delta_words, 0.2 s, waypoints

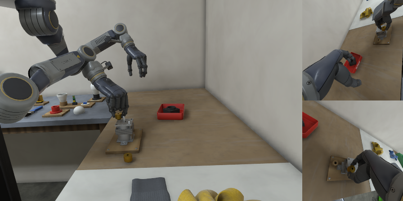R -133 227 673, 0 100 0, 90 0 -44, 11, tips 15 29 124, 16 65 126, 6 45 63, -10 42 56, -22 41 51. L -80 120 961, 0 100 0, -69 0 73, 74, tips 15 -2 124, 24 -92 126, 6 -91 126, -10 -40 66, -21 -39 59. Base. Camera 326, -2 26 97, 100 6 0

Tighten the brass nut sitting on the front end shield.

R near 1 ccw 24 open 4t500496500i501502500m500500501r500499500l500499500 L left 1 up 1 near 1 close 1t500500500i500500500m500499500r500500500l500500500 B500500500
